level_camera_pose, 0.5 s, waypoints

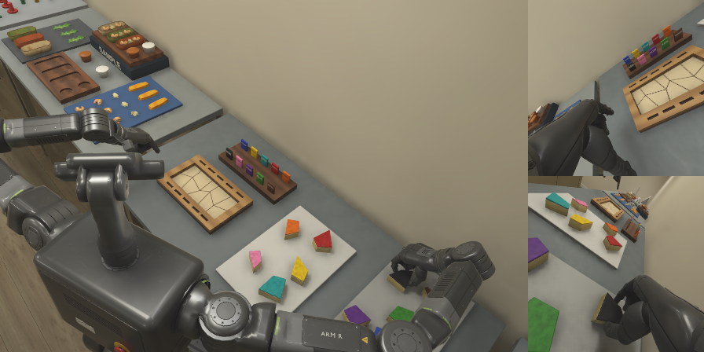R 439 941 537, 0 100 0, -64 0 77, 22, tips 15 21 125, 15 73 126, 6 44 74, -10 40 66, -22 39 60. L -325 871 871, 0 100 0, -61 0 -79, 72, tips 15 12 123, 15 -106 124, 6 -43 74, -10 -40 66, -21 -39 60. Base. Camera 986, 4 73 69, 100 -6 0
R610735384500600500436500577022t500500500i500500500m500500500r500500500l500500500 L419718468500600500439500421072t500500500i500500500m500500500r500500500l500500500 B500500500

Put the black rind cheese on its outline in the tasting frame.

R609730385500600500436500577006t501509498i501491498m500500495r500500495l501501495 Lm500500501
